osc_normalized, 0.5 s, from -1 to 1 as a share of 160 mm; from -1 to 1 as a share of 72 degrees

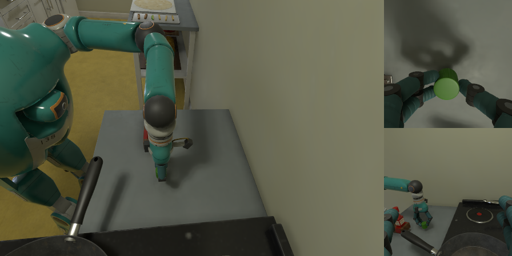R 353 -413 351, 77 64 -7, 64 -77 -6, 126, tips 0 -75 146, 12 74 147, -12 74 147. L 525 -40 55, 0 0 -100, 39 -92 0, 23, tips 0 20 145, 12 -19 146, -12 -21 146. Base. Camera 654 -358 594, -12 69 -72, 96 26 9

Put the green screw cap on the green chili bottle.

[0.000, 0.000, 0.000, 0.000, 0.000, 0.000, -1.00, 0.000, 0.000, 0.000, 0.000, 0.000, 0.000, 0.000, 0.000, 0.000, -0.153, 0.292, 0.522, -0.002, -0.001, 0.583, 0.86, 0.000, 0.000, 0.000, 0.000, 0.008, 0.000, 0.000, 0.007, 0.000, 0.000, 0.000, 0.000]
